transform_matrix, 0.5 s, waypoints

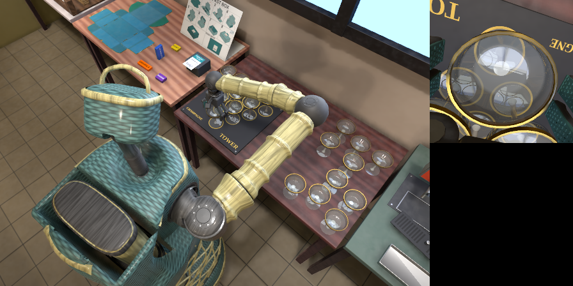R 617 140 110, -1 1 -100, 17 99 1, 112. Base. Camera -116 -419 1279, 42 33 -85, 57 -82 -3
matrix: -0.986 0.165 -0.006 0.617 0.165 0.986 0.014 0.140 0.008 0.012 -1.000 0.110; gripper: 0.112
base: 0.000 0.000 0.000

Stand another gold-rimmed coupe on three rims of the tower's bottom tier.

matrix: -0.985 0.173 -0.012 0.621 0.173 0.985 0.001 0.126 0.012 -0.001 -1.000 0.152
